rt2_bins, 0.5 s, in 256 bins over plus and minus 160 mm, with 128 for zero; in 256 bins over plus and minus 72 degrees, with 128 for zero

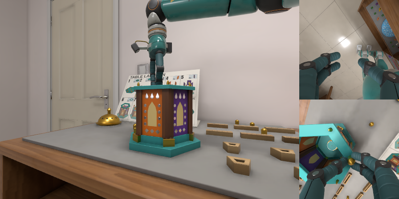R 550 -236 172, -1 -1 -100, 94 -33 0, 5, tips 0 -10 145, 12 12 146, -12 10 146. L 327 324 235, 0 0 -100, 0 -100 0, 35, tips 0 27 145, 12 -25 146, -12 -25 146. Base. Head -25 0. Camera 180 -37 122, 91 -42 0, -42 -91 0

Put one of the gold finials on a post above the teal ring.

0 128 128 128 128 128 128 218 128 117 129 128 139 129 128 139 129 128 128 128 128 128 128 183 128 128 128 128 128 128 128 128 128 128 128 128 128 128
